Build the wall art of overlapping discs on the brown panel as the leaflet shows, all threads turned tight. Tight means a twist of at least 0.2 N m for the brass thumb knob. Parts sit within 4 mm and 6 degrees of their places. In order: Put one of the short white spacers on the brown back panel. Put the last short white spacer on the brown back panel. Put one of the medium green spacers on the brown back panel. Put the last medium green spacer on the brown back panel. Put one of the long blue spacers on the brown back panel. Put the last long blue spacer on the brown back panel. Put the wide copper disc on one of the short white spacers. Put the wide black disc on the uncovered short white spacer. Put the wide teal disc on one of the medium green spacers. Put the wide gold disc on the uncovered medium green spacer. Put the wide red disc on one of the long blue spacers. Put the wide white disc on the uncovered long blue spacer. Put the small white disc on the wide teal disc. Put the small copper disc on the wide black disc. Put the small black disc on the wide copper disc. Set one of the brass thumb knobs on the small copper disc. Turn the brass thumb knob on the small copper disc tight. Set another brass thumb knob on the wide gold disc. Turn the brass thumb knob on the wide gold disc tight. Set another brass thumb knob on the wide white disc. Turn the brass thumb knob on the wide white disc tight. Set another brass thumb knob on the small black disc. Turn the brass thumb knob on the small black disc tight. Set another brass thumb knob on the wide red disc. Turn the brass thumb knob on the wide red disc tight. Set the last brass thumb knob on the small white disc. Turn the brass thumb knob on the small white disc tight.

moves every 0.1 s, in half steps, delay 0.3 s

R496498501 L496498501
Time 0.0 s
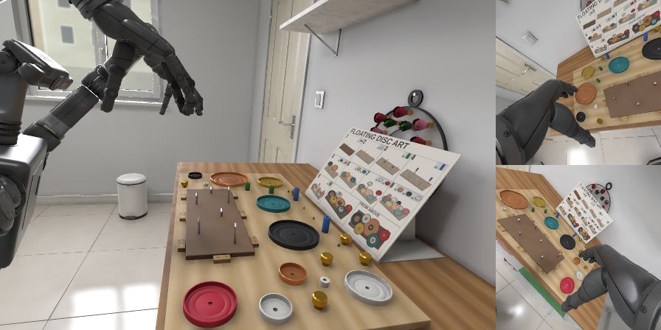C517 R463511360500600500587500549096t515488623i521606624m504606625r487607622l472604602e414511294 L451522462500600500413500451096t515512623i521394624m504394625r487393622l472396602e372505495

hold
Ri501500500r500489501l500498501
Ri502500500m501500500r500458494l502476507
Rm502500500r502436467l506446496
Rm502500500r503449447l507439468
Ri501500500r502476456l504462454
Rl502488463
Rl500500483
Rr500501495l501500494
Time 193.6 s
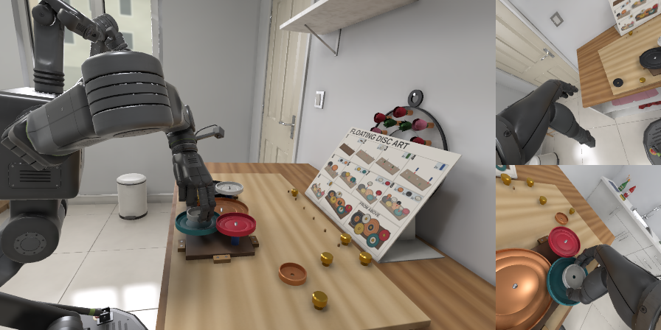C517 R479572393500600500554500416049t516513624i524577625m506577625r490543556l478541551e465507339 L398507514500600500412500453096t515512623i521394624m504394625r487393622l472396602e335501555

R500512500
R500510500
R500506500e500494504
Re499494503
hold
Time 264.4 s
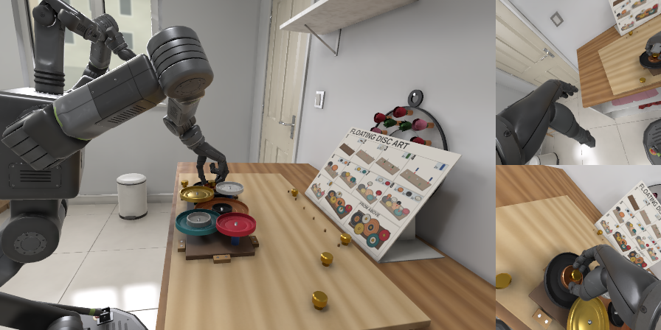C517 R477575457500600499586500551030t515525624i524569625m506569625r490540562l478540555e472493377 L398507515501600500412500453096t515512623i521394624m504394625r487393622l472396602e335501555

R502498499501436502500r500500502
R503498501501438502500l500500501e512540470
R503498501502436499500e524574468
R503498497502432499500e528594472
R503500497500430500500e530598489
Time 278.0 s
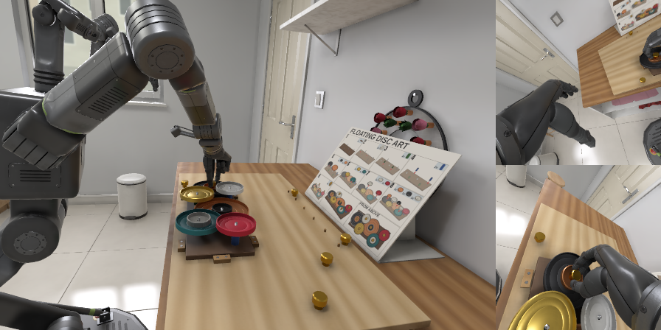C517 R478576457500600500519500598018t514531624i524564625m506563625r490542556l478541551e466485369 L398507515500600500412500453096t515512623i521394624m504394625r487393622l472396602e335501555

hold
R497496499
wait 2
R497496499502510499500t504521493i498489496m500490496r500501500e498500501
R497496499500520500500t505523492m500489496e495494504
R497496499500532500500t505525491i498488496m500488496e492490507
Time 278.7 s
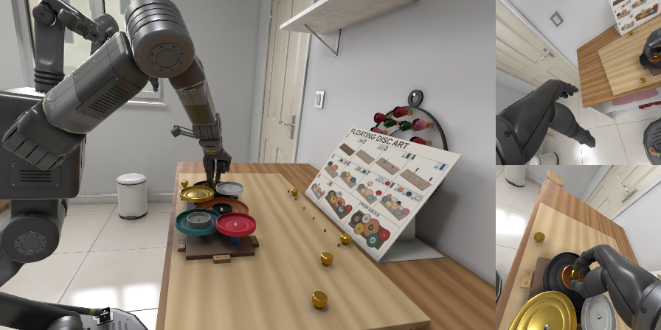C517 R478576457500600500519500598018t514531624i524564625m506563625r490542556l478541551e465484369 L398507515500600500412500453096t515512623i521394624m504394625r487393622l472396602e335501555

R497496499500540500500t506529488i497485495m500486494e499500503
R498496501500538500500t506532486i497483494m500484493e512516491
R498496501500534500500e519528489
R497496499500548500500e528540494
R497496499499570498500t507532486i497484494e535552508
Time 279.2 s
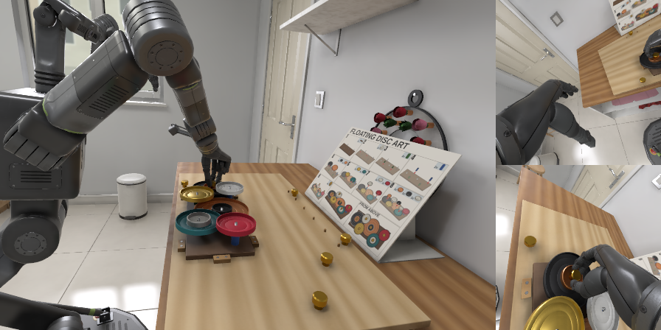C517 R478576457500600500541500591018t514531624i524564625m506563625r490543556l478541551e464483370 L398507515500600500412500453096t515512623i521394624m504394625r487393622l472396602e335502555

R498496501499588498500e534542534
R498496501500592500500
R498496501500592500500
R500496500499592498500e492480593
R500496500499594498500
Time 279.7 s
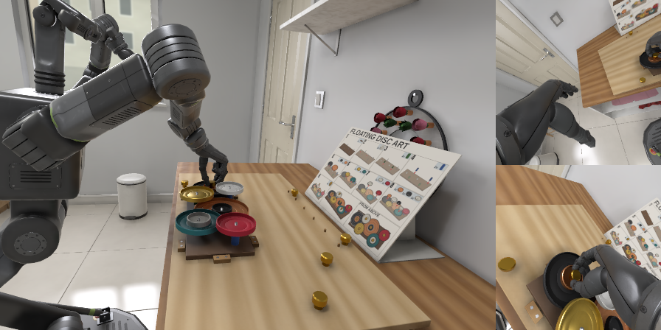C517 R477576457500600500583500555017t514531624i524563625m507563625r490543556l478541551e472493371 L398507515500600500412500453096t515512623i521394624m504394625r487393622l472396602e335502555

R500496500498594501500e485490591
R501496497498592501500t512532486m498483492
R500496496498592501500
R499494496500574500500t516532486m498482491
R499494496500550500500
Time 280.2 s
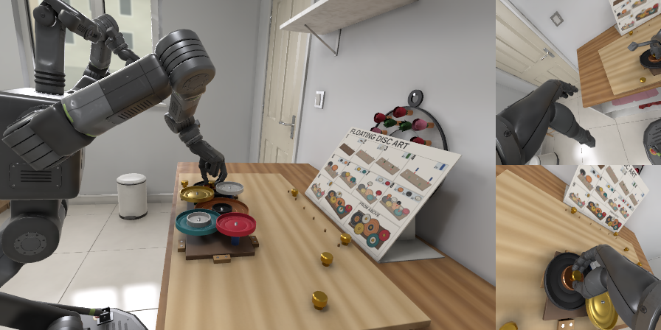C517 R477576458500600501598500478017t508532623i524562625m507564626r490543556l478541551e470491393 L398507515500600500412500453096t515512623i521394624m504394625r487393622l472396602e335502555

R499494496500534500500t518532486m499483492
R499498496500486500500
hold
Rt519532486i497485494
hold
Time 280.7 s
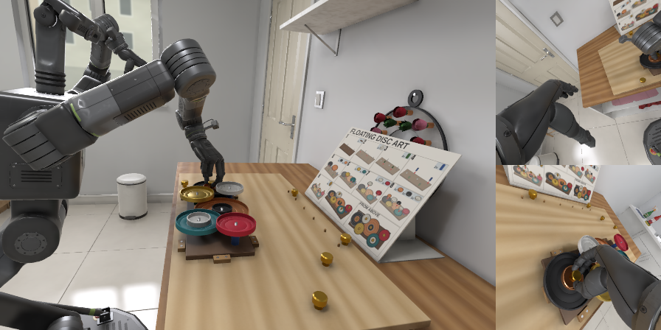C517 R478576458500600500576500435015t507532623i524562625m505563625r490543556l478541551e469493405 L398507515500600500412500453096t515512623i521394624m504394625r487393622l472396602e335501555

Ri496483493m501486493
Rt509517495i497492497m501493497
Rt499500500i499500500m499500500
Rt500499500i500501500m499501500
Rt500499500i500501500m499501500
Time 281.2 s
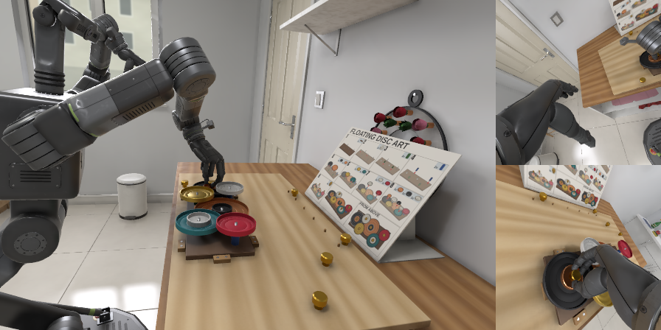C517 R477576457500600500584500446016t511532624i525563625m505562625r490543556l478541551e470493402 L398507515500600500412500453096t515512623i521394624m504394625r487393622l472396602e335502555

R499498498t501499500i500502500m500502500
Rt501498500i500503500m500503500
Rt503493500i500506500m501506500r500499502l500499501
Rt504495500i499504500m502506500r500497504l501498505
Rt504497500i499501500m502502500r500498506l500499504
Rt503500500r500499503l500499503
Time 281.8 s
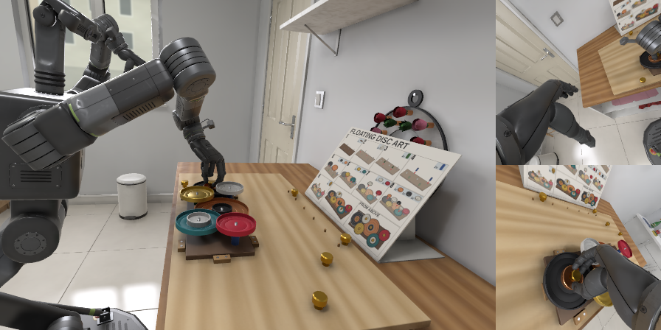C517 R477576458500600500584500445023t510528624i525567625m504566625r490543556l478541551e469493403 L398507515500600500412500453096t515512623i521394624m504394625r487393622l472396602e335502555

R499496498r500500502l500500502
R499492498r500500502
R497480499500496500500l500500502
R493462503500488500500r500500502
R482458509500462500500r500500502l500500502e487470477
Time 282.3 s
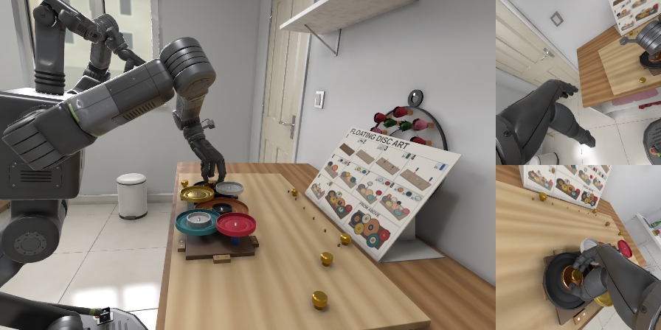C517 R477576458500600500584500445030t514524624i524569625m506569625r490541562l478540556e469493403 L398507515500600500412500453096t515512623i521394624m504394625r487393622l472396602e335501555

R470470517500426500500r500500502e493476464
R463484522500400500500r500500502l501500501e504488447
R463492522501390502500e512500434
R467496521501388502500l501499501e517512425
R469498520502386499500e519524420
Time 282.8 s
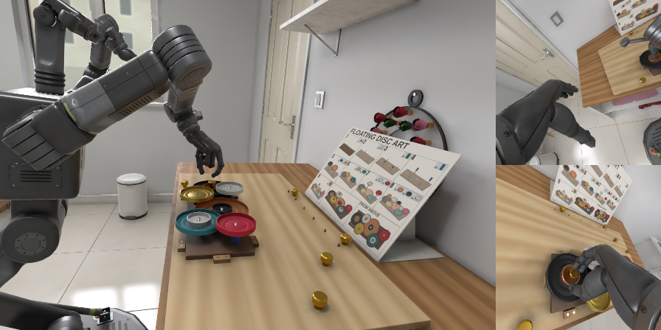C517 R473569461500600500598500478030t514524624i524569625m506569625r490540565l478540559e468488398 L398507515500600500412500453096t515512623i521394624m504394625r487393622l472396602e335501555

R469498520502388499500e520532422
R468498518501388502500e518538429
R472498517501394502500e513532444
R476500515503404501500e508522463
R478502517503414501500e510524481
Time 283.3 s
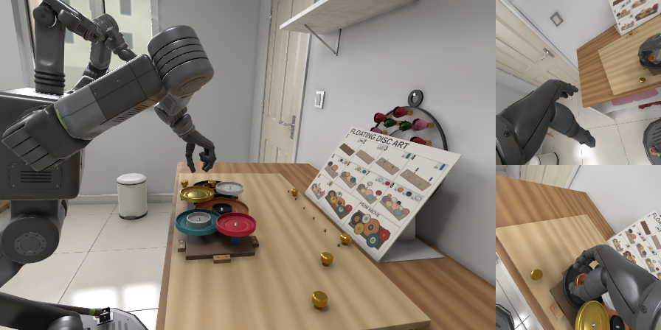C517 R465568466500600499571501570030t514524624i524569625m506569625r490540566l479539560e472492380 L398507515500600500412500453096t515512623i521394624m504394625r487393622l472396602e335502555

R478502517503418501500e522550492
R478502517503420501500e536586504
R478506515501418502500e540610515
R474514516501410502500e534604539
R469520520501406502500
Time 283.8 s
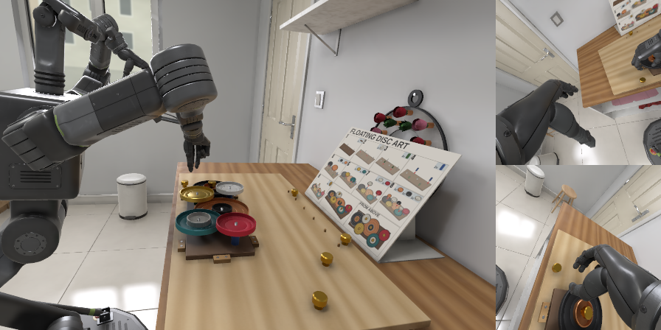C517 R458569471501600499499501600030t514524624i524569625m506569625r490540566l479539560e475500373 L397507515500600500412500453096t515512623i521394624m504394625r487393622l472396602e335502555

R473528519502432499500
R481536511502466499500
R490530502
R497514499500498500500
R499504498
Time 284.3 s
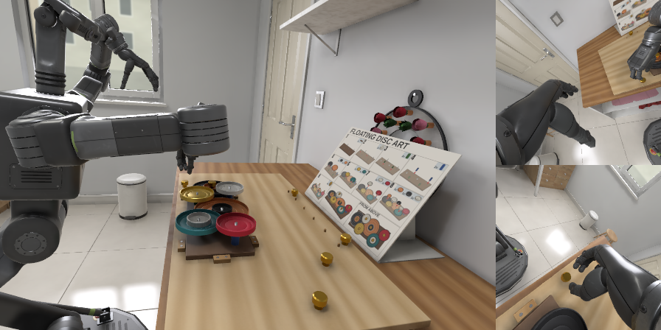C517 R452574476500600500437500577030t514524624i524569625m506569625r490540566l479539560e482522382 L398507515500600500412500453096t515512623i521394624m504394625r487393622l472396602e335502555

hold
hold
hold
hold
hold
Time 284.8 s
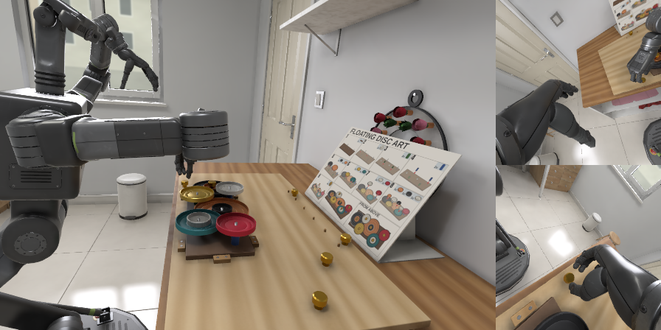C517 R451577476500600500435500576030t514524624i524569625m506569625r490540566l479539560e483525384 L398507515500600500412500453096t515512623i521394624m504394625r487393622l472396602e335502555

R500498496
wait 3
R499514498t501498500i500503500m500503500
R499530496
R497536497
R499528496e501512502
R499516498e500502500
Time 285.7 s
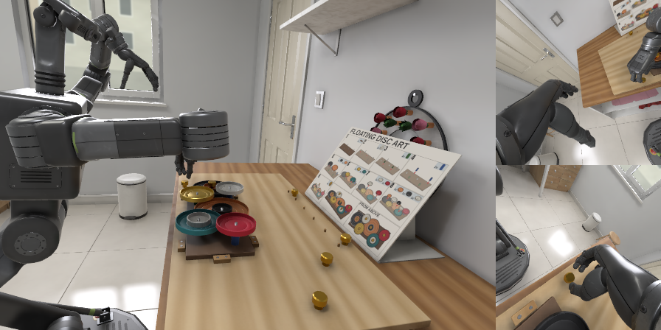C517 R451578476500600500435500576030t515524624i524569625m506569625r490540566l479539560e483525384 L398507515500600500412500453096t515512623i521394624m504394625r487393622l472396602e335502555

R499506498
R499502498
hold
hold
hold
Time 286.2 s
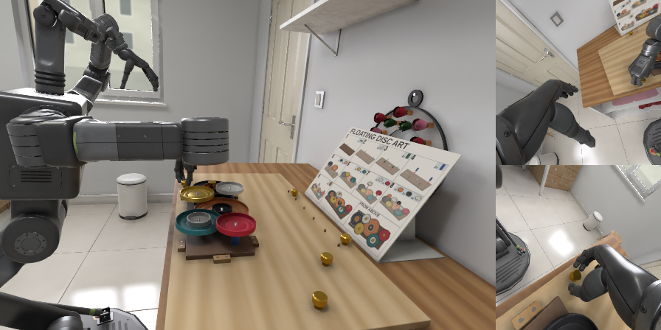C517 R451585476500600500435500576034t515522624i524572625m506572625r490540566l479539560e483528384 L398507515500600500412500453096t515512623i521394624m504394625r487393622l472396602e335501555

Rt500505500i500496500m500496500
hold
Ri500496500m500496500
Rt500503500i500496500m500496500
Rt500503500i500496500m500496500
Ri500496500m500496500
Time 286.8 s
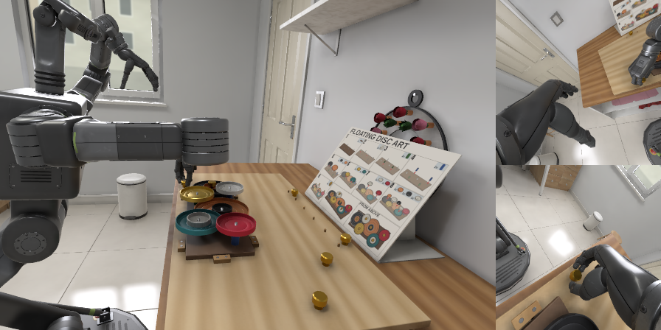C517 R451585476500600500435500576027t515526624i524568625m506569625r490540566l479539560e483528384 L398507515500600500412500453096t515512623i521394624m504394625r487393622l472396602e335502555

Rt500503500i500498500m500495500
Rm500499499
Rt500508498i499497499m500497498r500500498l500501498
Rt501512497i499495499m500496498r500500497l501500497
Ri499495498
Rt501512497i499493498m500494498r500500497l501500497
Rm500493498r500500497
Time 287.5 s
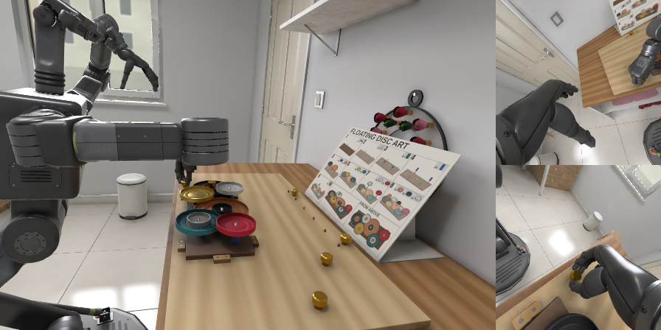C517 R451585476500600500435500576021t515529624i524564625m506565625r490540566l479539559e483528384 L398507515500600500412500453096t515512623i521394624m504394625r487393622l472396602e335502555

Rl500500497
Rt501512496r499500497l500500498
Rt501513496l500500498
Rr500501497l500501498
hold
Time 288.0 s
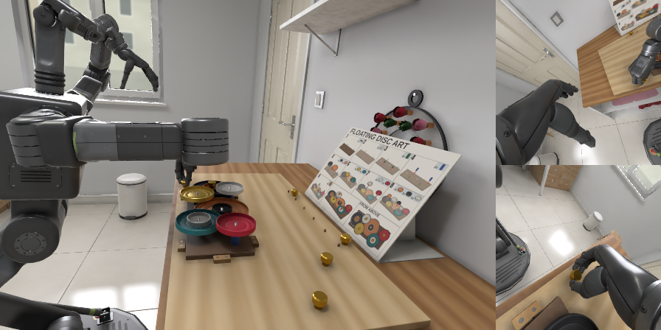C517 R451585476500600500435500576019t515530624i524564625m506564625r491540561l480539555e483528384 L398507515500600500412500453096t515512623i521394624m504394625r487393622l472396602e335502555

R499494498500498500500i499493498r500501498
R499474496500494500500r499501498l500501499
R500450496500486500500
R506430487500454500500
R511426477500422500500r500502499l500501499e498494535
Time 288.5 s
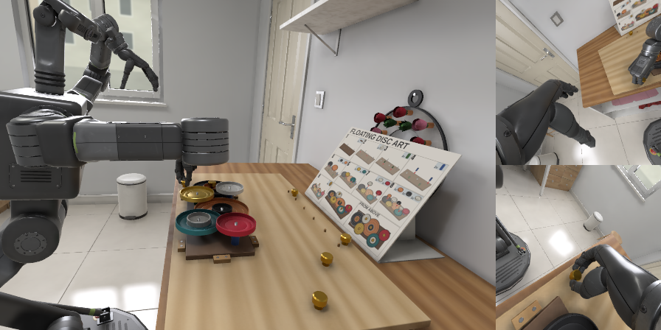C517 R451585476500600499434500575019t516530624i524564625m506564625r490541557l479540552e483528384 L398507515500600500412500453096t515512623i521394624m504394625r487393622l472396602e335502555

R515434465500402500500e497496548
R518448457500398500500e495494549
R520466450500396500500e494496551
R523478447498398501500e493494543
R524488444498398501500e492490537
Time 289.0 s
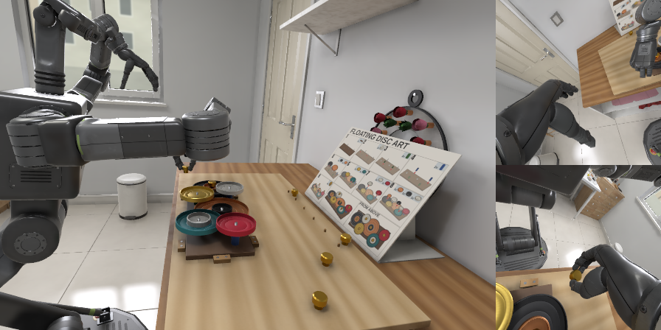C517 R453569471501600500404501529019t516530624i524564625m507564625r490543556l478542551e482526390 L398507515500600500412500453096t515512623i521394624m504394625r487393622l472396602e335502555

R524494444498396501500e489460528
R523498442499396498500e484424514
R525496442499396498500e478402504
R526498437499398498500e473400495
R530500431497398499500e475416484
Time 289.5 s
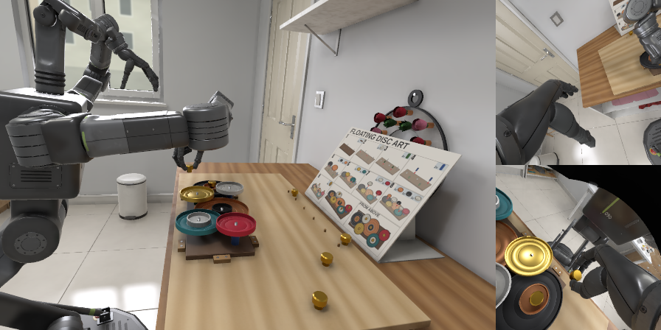C517 R459565458499600501418500442019t516530624i524564625m507564625r490543556l478542551e481523399 L398507515500600500412500453096t515512623i521394624m504394625r487393622l472396602e335501555

R534504425497408499500e482436462
R533508424497424499500e490456444
R527518441500454500500e498482454
R515526465500482500500e505504473
R507522485e505512496
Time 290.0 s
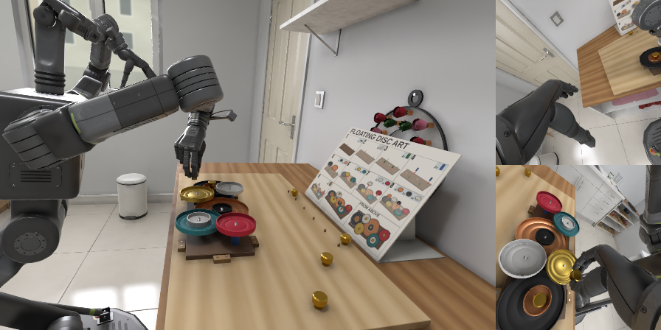C517 R467565441500600501490501401019t516530624i524564625m507564625r490543556l478542551e475501395 L398507515500600500412500453096t515512623i521394624m504394625r487393622l472396602e335502555

R502512493497500499500
hold
hold
R499498498
hold
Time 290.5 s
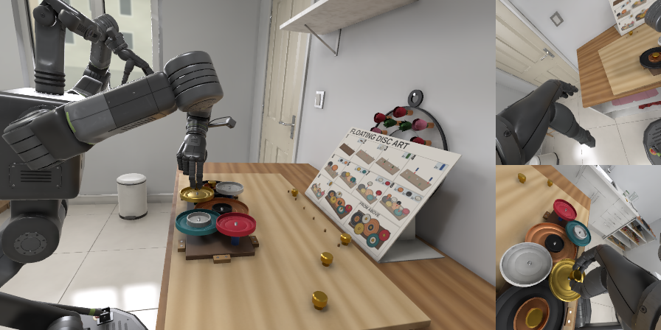C517 R470570435500600500504500400019t516530624i524564625m507564625r490543556l478542551e476500388 L398507515500600500412500453096t515512623i521394624m504394625r487393622l472396602e335502555

hold
R499502498
R499506498
hold
hold
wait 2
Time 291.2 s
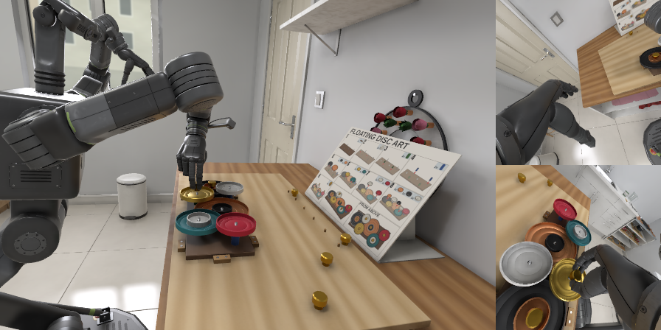C517 R470571435500600500504500400019t516530624i524564625m507564625r490543556l478542551e476501389 L398507515500600500412500453096t515512623i521394624m504394625r487393622l472396602e335502555

hold
R499500498
hold
R499504498
R499506498
R499510498
R499508498
hold
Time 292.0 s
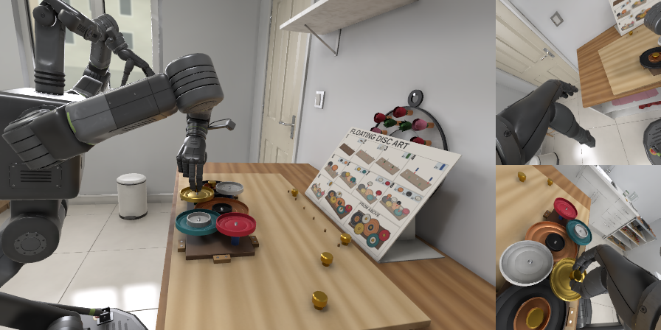C517 R470572435500600500503500400019t516530624i524564625m507564625r490543556l478542551e476501389 L398507515500600500412500453096t515512623i521394624m504394625r487393622l472396602e335502555

hold
R499500496500512500500t502518495i499492498m499491497
R499500496500526500500t502519494i499491498m499491496
R499500496500548500500e502502493
R499500496502568499500
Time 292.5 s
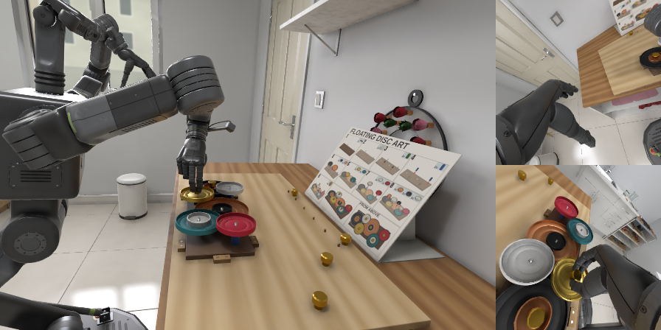C517 R470573435500600500503500400019t516530624i524564625m507564625r490543556l478542551e476502389 L398507515500600500412500453096t515512623i521394624m504394625r487393622l472396602e335502555

R499500496502590499500e504508477
R499500496501602502500
R499500496501608502500e504508454
R499500496500610500500
R499500496500612500500
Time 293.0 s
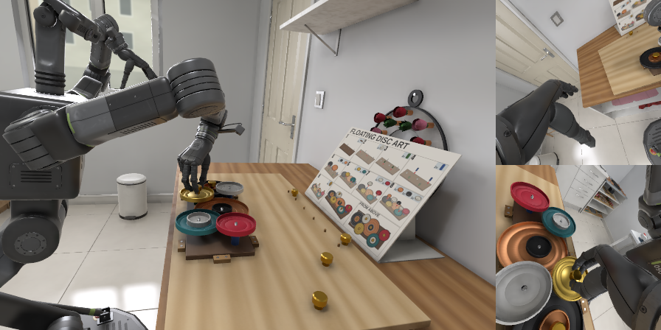C517 R470573435501600500449500414018t516530624i524563625m506563625r490543556l478542551e477504387 L398508515500600500412500453096t515512623i521394624m504394625r487393622l472396602e335502555

R499500496502610499500e500530408
R499500496502608499500e496538403
R499500496503608501500
R499500496501610502500
R499500496500610500500
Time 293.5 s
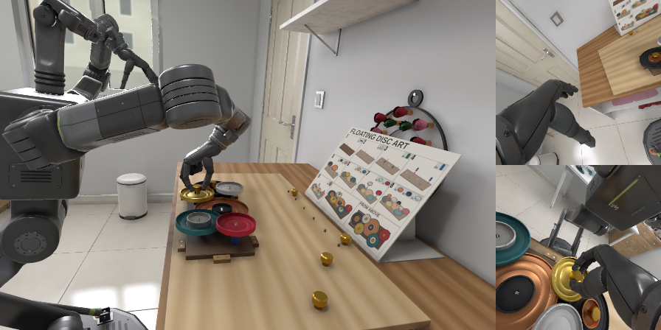C517 R470573435501600500400501493018t515530624i524563625m506563625r490543556l478542551e478507371 L398507515500600500412500453096t515512623i521394624m504394625r487393622l472396602e335502555

R499500496502610499500
R499500496502608499500
R499500498502602499500
R499500498500594500500e461476453
R499500498502584499500
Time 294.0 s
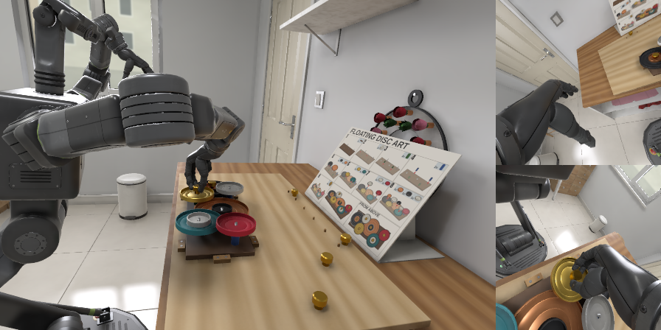C517 R470573435500600500437500578018t515530624i524563625m506564625r490543556l478542551e472512347 L398507515500600500412500453096t515512623i521394624m504394625r487393622l472396602e335502555

R499500498501574497500
R497500499499570498500e486482490
R497500499498570501500i498490497e499502498
R499500498500574500500e510518505
R499500498499576498500e523526517
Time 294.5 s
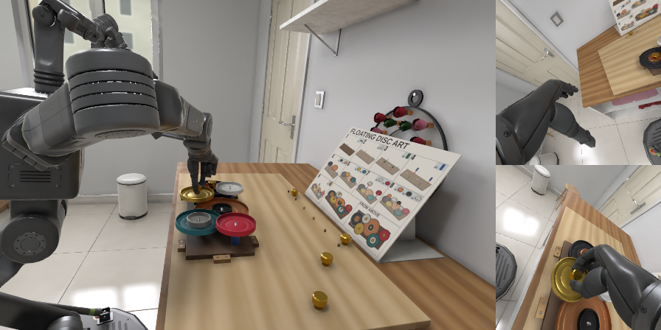C517 R470573435500600500508500600018t515531624i524563626m506564625r490543556l478542551e463507335 L397507515500600500412500453096t515512623i521394624m504394625r487393622l472396602e335502555

R499500498499584498500e536526540
R499500498497598499500e549506569
R500500500497608499500
R500500500499608498500
R500500500499608498500e529450634
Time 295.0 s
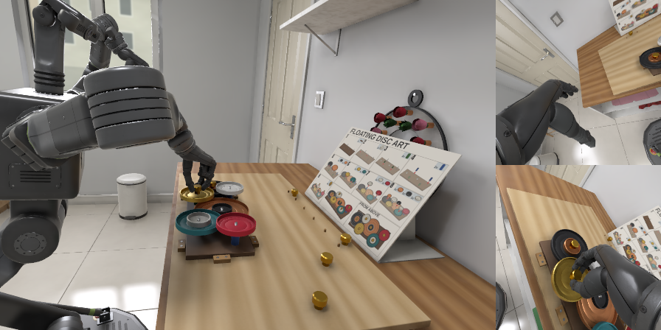C517 R469573435499600500570500571018t515531624i524564626m506564625r490543556l478542551e466511338 L398507515500600500412500453096t515512623i521394624m504394625r487393622l472396602e335502555

R500500500498610501500e516450630
R501500497498612501500
R501500497498610501500e496466604
R501500497498608501500e479450593
R501498497497608499500e472446579
